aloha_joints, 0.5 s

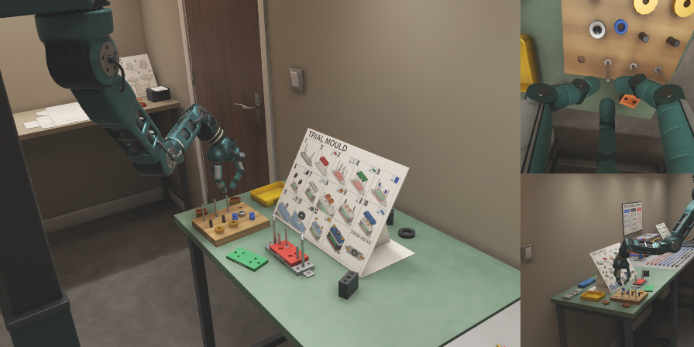R joints -41 30 71 -35 -83 -118, 496 281 117, 0 0 -100, -92 38 0, 19, tips 0 -18 152, 15 9 152, -16 9 152. Torso joints 831. Base. Camera -147 -954 746, 49 78 -39, 83 -55 -7
[-0.720, 0.530, 1.248, -0.619, -1.447, -2.057, 0.13, 0.000, -0.018, 0.152, 0.015, 0.009, 0.152, -0.016, 0.009, 0.152, 0.831, 0.000, 0.000, 0.000]

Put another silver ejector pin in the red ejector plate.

[-0.720, 0.530, 1.216, -0.622, -1.420, -2.038, 0.13, 0.000, -0.018, 0.152, 0.015, 0.009, 0.152, -0.016, 0.009, 0.152, 0.831, 0.000, 0.000, 0.000]
